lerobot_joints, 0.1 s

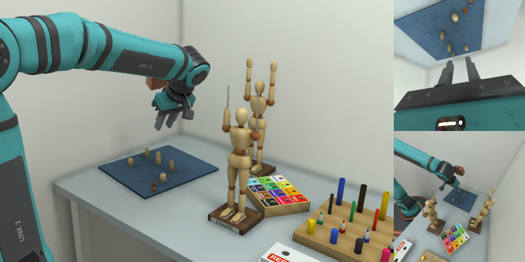R joints -5 -10 115 33 69 -85, 566 163 193, 8 52 -85, -99 17 1, 30. Camera -200 -627 577, 71 61 -34, 66 -75 2
{"j1.pos": -5.5, "j2.pos": -9.5, "j3.pos": 114.7, "j4.pos": 33.2, "j5.pos": 69.4, "j6.pos": -85.4, "grip.pos": 27}

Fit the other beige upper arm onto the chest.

{"j1.pos": -9.5, "j2.pos": -6.1, "j3.pos": 115.7, "j4.pos": 35.8, "j5.pos": 61.6, "j6.pos": -83.1, "grip.pos": 27}
